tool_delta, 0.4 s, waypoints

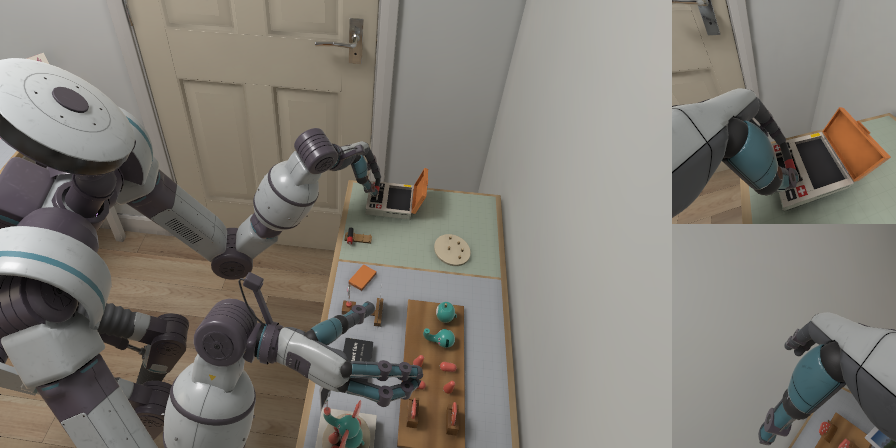R 80 766 471, 89 20 41, 43 -8 -90, 119, tips 21 -14 152, 30 130 154, 6 130 155. L 104 1022 1123, 51 86 -9, -18 0 -98, 27, tips 21 -25 153, 22 -89 155, 8 -56 78. Base. Camera 1874, 0 73 69, 100 0 0

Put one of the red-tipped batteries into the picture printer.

R500500500t500500500i500500500 L499502525500499500484t500491499i501509499m500500500 B500500500
